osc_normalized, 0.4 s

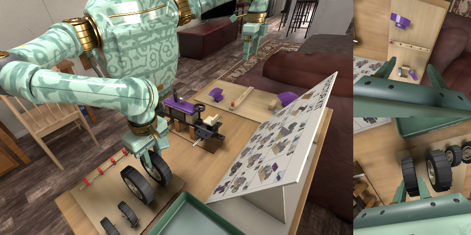R 516 -266 104, 0 0 -100, 17 -99 0, 28. L 435 301 226, -1 0 -100, -17 99 0, 81. Base. Camera 829 -388 498, -64 45 -61, 63 77 -9

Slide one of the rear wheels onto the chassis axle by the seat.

[0.011, 0.077, 0.115, 0.000, 0.000, 0.000, 1.00, 0.000, 0.000, 0.000, 0.000, 0.000, 0.000, -0.47, 0.000, 0.000, 0.000]
